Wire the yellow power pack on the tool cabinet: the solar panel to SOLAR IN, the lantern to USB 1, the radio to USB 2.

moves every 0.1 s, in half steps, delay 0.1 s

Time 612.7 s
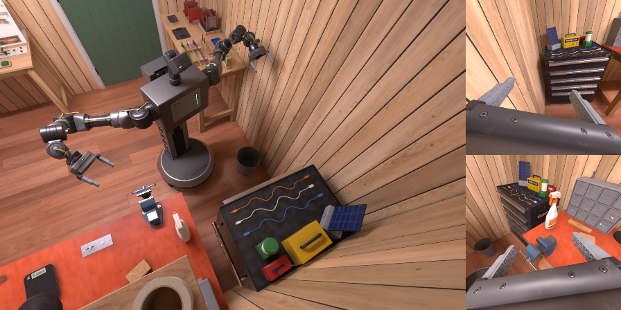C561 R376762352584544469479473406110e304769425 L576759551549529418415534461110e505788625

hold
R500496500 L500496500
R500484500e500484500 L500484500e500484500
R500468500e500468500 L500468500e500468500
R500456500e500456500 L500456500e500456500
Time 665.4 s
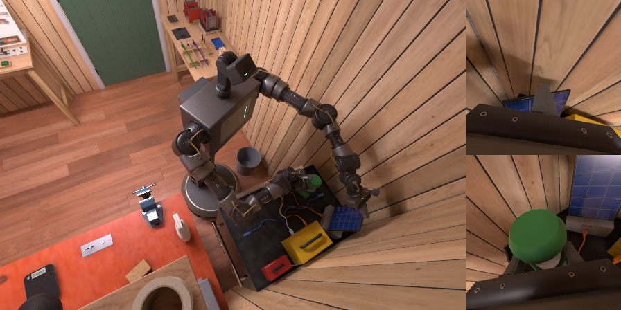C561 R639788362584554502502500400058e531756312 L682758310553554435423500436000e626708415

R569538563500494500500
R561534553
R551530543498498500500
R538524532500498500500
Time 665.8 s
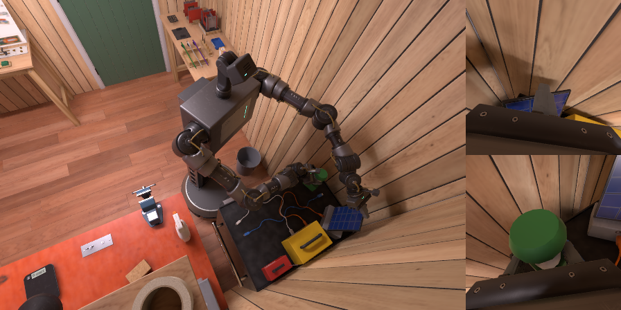C561 R653796375584554505505500400058e543756328 L682758310553554435423500436000e626708415

R528518522500498498500
R518512514
R511506508
R505502503
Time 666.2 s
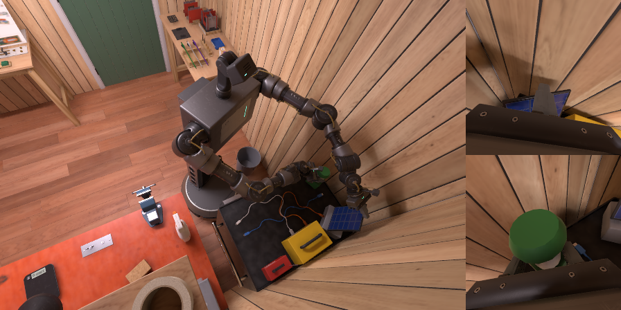C561 R659800380584553506506500400058e548756337 L682758310553554435423500436000e626708415

hold
hold
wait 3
R496496499
hold
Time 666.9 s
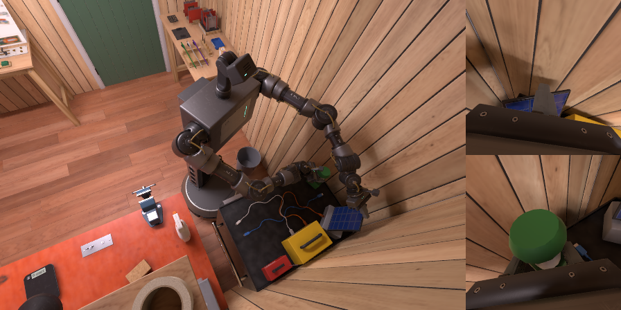C561 R660800380584554506506500400058e548756338 L682758310553554435423500436000e626708415

hold
R498496502
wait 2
R500502502
R500506502
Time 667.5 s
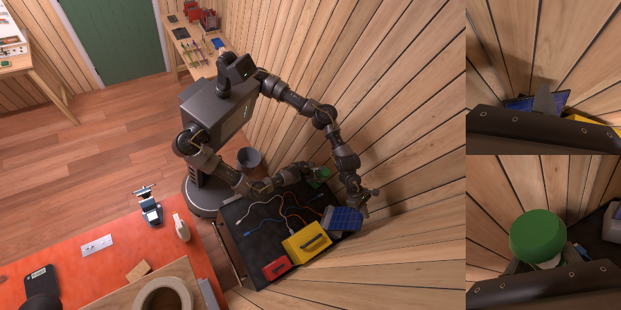C561 R660800380584554505506500400058e548756338 L682758310553554435423500436000e626708415

R498508500
R498508500
hold
hold
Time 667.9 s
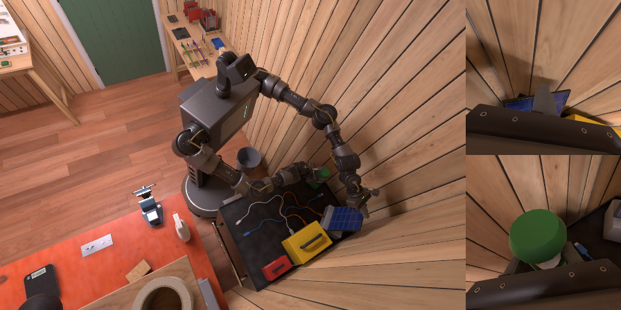C561 R660802380584553505506500400058e548757339 L682758310553554435423500436000e626708415

hold
R498504500500500502520
hold
hold
hold
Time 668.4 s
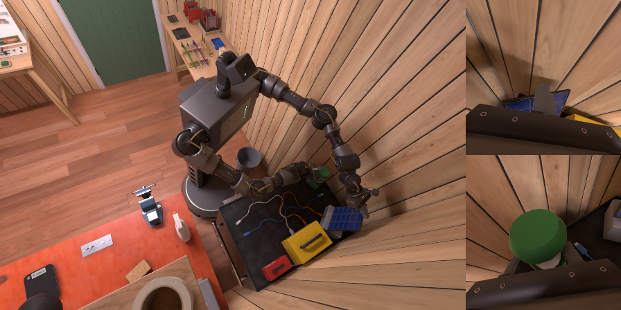C561 R660802380584554505506500400065e548757339 L682758310553554435423500436000e626709415

hold
R500500500
R498498500
R484488499
R468476498
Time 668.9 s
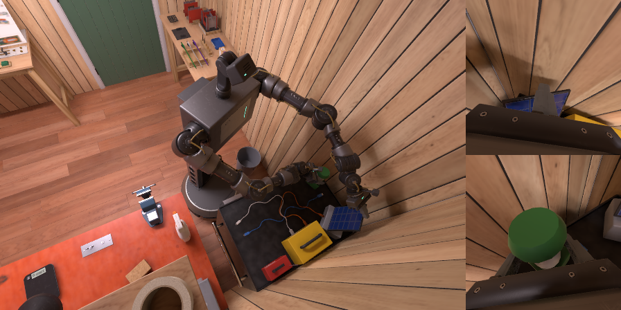C561 R660803380584554505506500400078e548757339 L682758310553554435423500436000e626709415

R444460497
R424450491 L495498503500500500528
R415462467500498500500 L478488518502506502500
R416484442500496500460 L458478538505512503500
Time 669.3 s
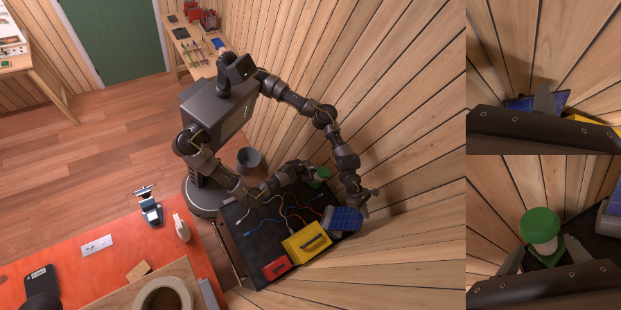C561 R649795379584554505506500400078e543757329 L682758311553554435423500436000e627708415

R419498427500496500460 L434476556511516506500e537446569
R422502419502496500460 L414484564516518511500e528440563
R426504412502496502460 L402496562524518515500e515448546
R427504408500496502460 L393506556527518518500e505458525
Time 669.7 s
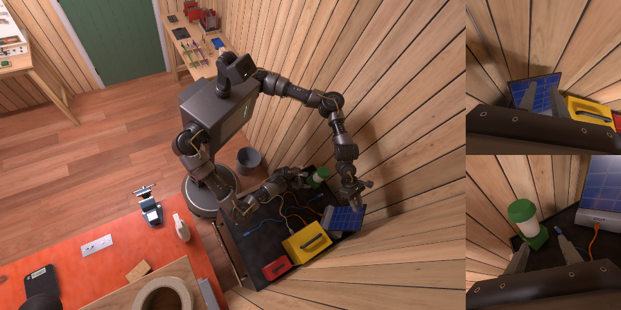C561 R632793365584554508509500400051e528758311 L669754321544560434417500445028e634699428

R427504408500496502462 L391518547531516518500
R429504408 L389526543531516516500
R428502410500496500500 L389530537528518514500
R428498412500496500500 L389534533520520510500
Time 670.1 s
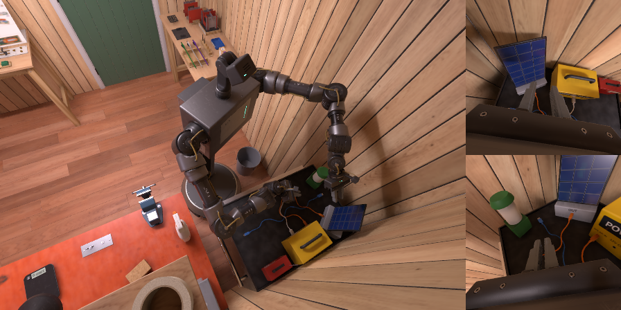C561 R617794346583555509511500401000e510756296 L647757331529577443411500455028e634691431

R425496414502496500500 L390536529515524505500
R427494416502496502500 L393538525507526504500
R427494416500496502500 L394542522502528502500e501514494
R425490414 L392546519498532502500
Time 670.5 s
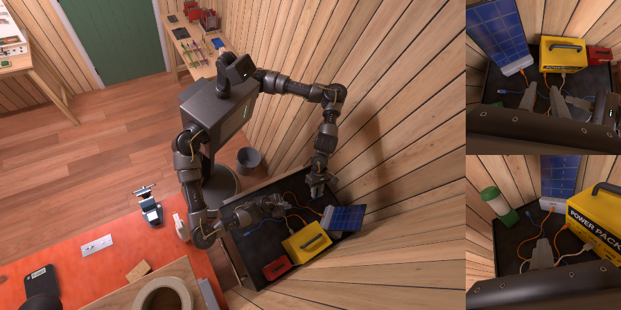C561 R601793328583555512514501401000e490751286 L625764337517583448405500470028e633691429

R423488417500496500500 L391546515494534499500
R420486419 L391546513490534498500
R420482419500496500500 L396546510486534499500
R422480421500496502500 L398546508483536503500
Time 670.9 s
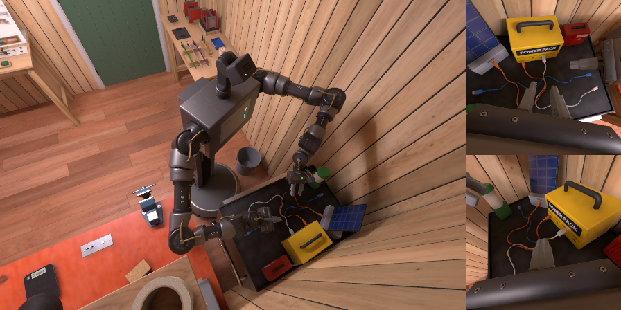C561 R585791311582555514516501401000e469744281 L602774340505581442400500493028e634698428

R422480421502496502500 L399548504483536503500e505568497
R423480425502496500500 L402550499483534503500e500576490
R422480423500496500500 L402554491483534505500e492586488
R422480423 L399558484485534505500
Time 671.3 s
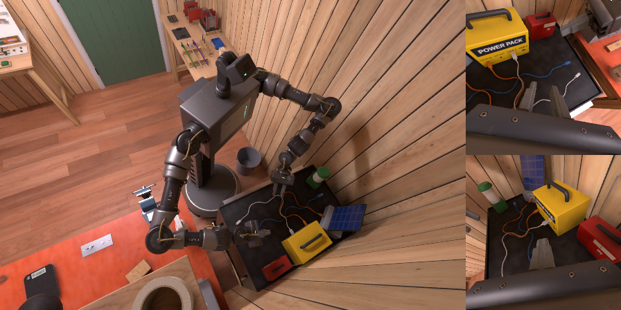C561 R569787294581556516519501402000e451735281 L581784340488574434402500517028e634712426

R437482436500498502500 L404558473487530505500
R452488454500498502500 L407560465489528504500
R476494477 L415560458491526504500
R491498492 L420562451493524505500
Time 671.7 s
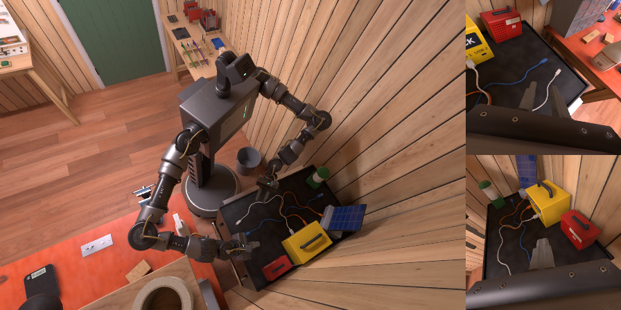C561 R555783281581556518521501402000e439729282 L561796335471567432408500539028e629730421

R500500500 L425560444495520503500
L431560439496516501500e434548444
L442552442498512502500e437534449
L457542451500510500500
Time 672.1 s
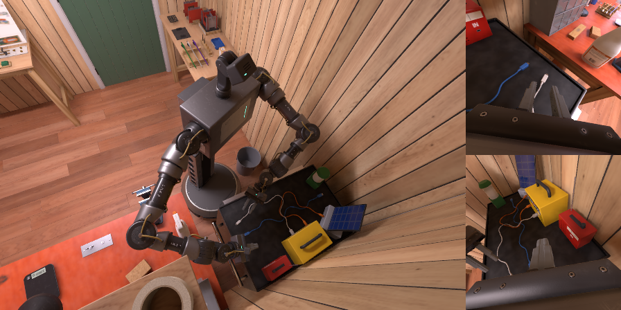C561 R554783280581556518521501402000e438728283 L545808324460564434415500552028e617742410

L475526464
L485516481500502500500
L496506491
hold
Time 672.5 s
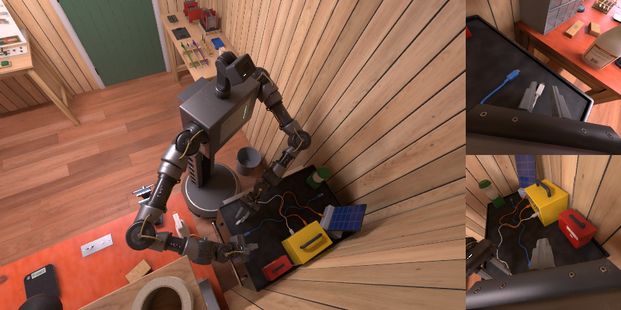C561 R554783280581556518521501402000e438728283 L538815316456563436417500556028e608746404

hold
hold
hold
hold
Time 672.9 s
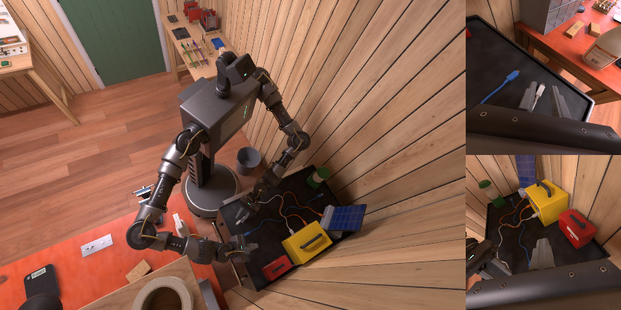C561 R554783280581556518521501402000e438728283 L538815316456563436417500556028e608746403

hold
R502500502
hold
hold
R500500500
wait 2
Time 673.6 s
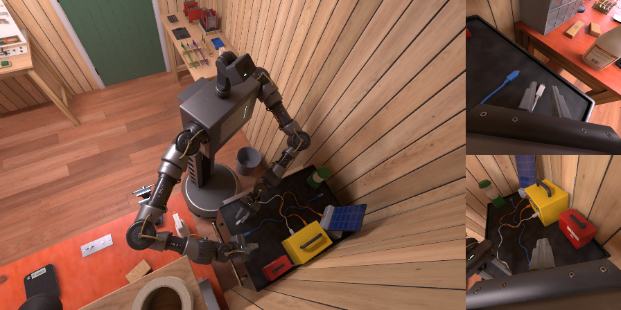C561 R554783280581556518521501402000e439728283 L538815316456563436417500556028e608746403

L500512498
L499526496498498500500
L495534493498496500500
L495534493
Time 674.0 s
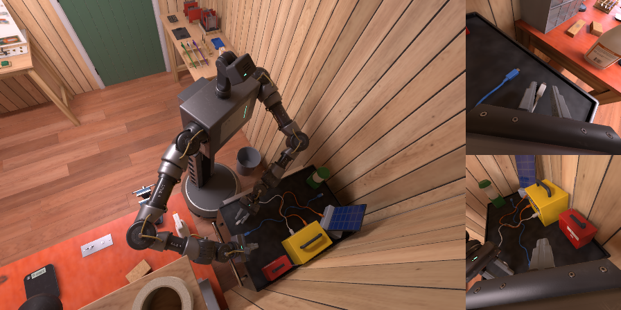C561 R554783280581556518521501402000e439728283 L538819315457563435417500555028e607748403

L499526496
L500516498
hold
L500504500
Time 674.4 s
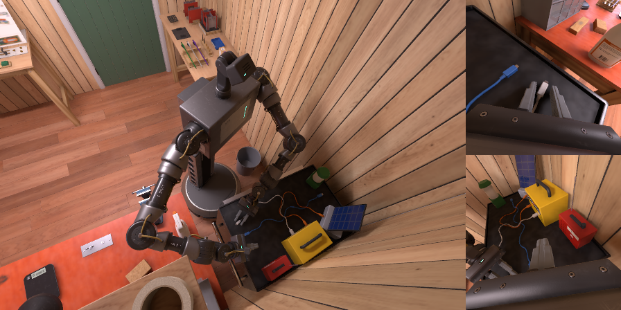C561 R554783280581556518521501402000e439728283 L538823314457563435416500555028e604752403

hold
L500504500500500500472
hold
hold
hold
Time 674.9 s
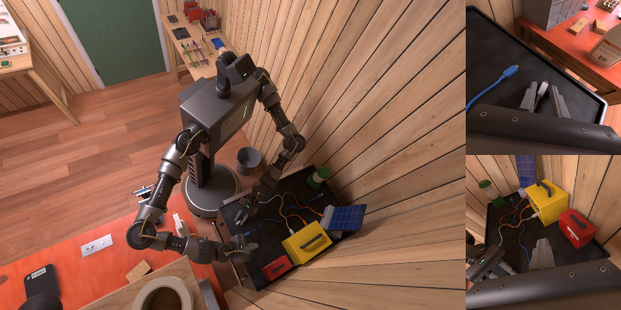C561 R554783280581556518521501402000e439728283 L538823314457562435416500555019e604752403

hold
hold
R504500501 L500500500500498500500
R515498515500498500500 L505482507500496500500
R532494535 L512458521500492500500
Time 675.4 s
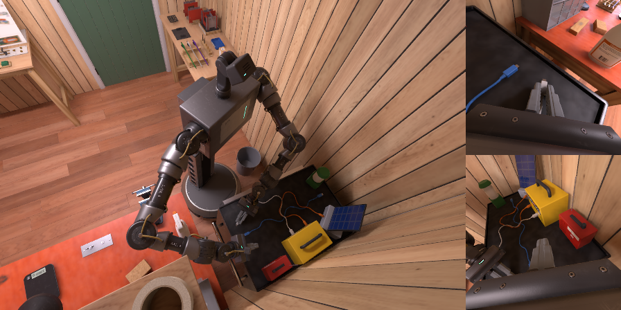C561 R555783280581556518521501402000e439729283 L538823314458562434416500554012e604752404

R553494553500496500500 L526434542500486500500
R568496567500496500500 L535424562500480500500
R573496572500496500500e568518487 L540424575500476500500
R573498572500496500500e572514488 L536432583500478500500
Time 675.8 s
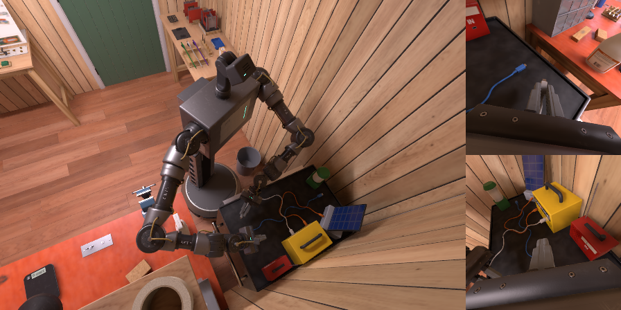C561 R566782292580556520523501403000e447732281 L543810324466563430410500544012e614746409

R572498569500496500500e579518491 L531440590500480500500
R570500569 L524452595500482502500
R569498571500496500500 L516468601498486502500
R571496571 L515484607498488500500
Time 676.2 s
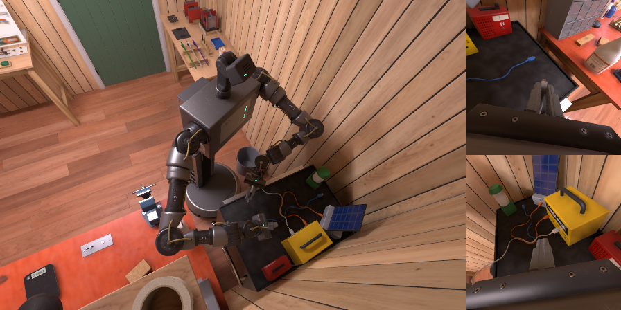C561 R581782306579556522526501403000e463736279 L549798343476562425405500531012e625741419

R574496570498498500500 L528498606500484500500e532528574
R573494572498498500500 L543506600500478500500e533552600
R571494571500498500500 L564512588500472500500e526580636
R569494571500498500500 L581514575500466500500e505604666
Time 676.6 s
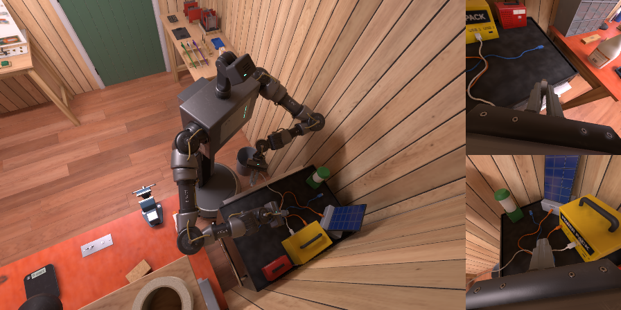C561 R596781321579556524528501404000e481740280 L556797364486562422402500518012e632747435

R569492571500498500500 L594514562500462500500e481610678
R571490573 L600516553498460500500e454610676
R569490573500498500500 L602514543498460500500e436600656
R569490571 L607514538500458498500e422592635
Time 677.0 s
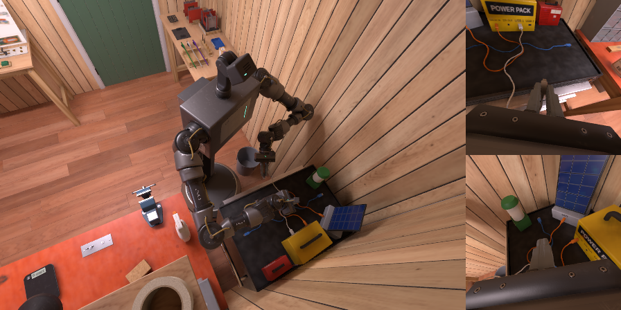C561 R611780336579557525529501404000e500741285 L575801377506562422400499492012e630766468

R568490569 L606514531500458498500e418578606
R567490571 L606514529500458498500
R569488571498498500500 L611514528500458498500
R569488573 L613516527500458498500
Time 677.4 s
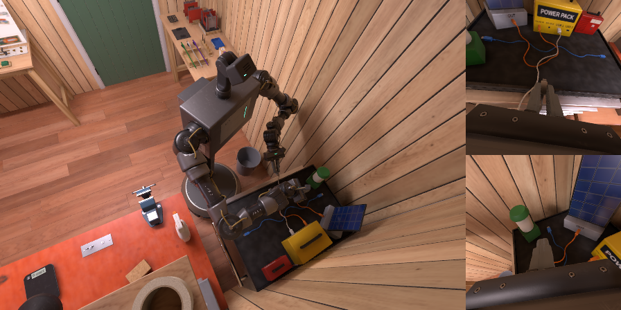C561 R626778351578557525530501405000e518741294 L595804384528562427407500464012e616781491

R569490571 L617518526498460498500e461524523
R569494571 L619520526500460500500e489504514
R572496569500500500500 L622522524500462500500e514484511
R572498567500498500500 L618526522500464500500e524476511
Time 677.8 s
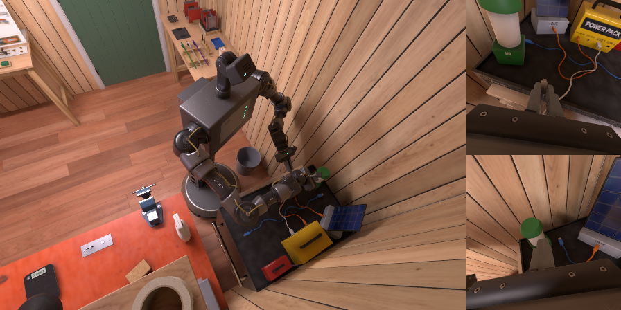C561 R640776366578557526531500405000e535740307 L619807390547562438420500439012e608786497

R569504563 L611528518500472500500e526472511
R564510556 L597532513500482500500
R549516540 L569530504500494500500
R532516525 L542524496500504500500
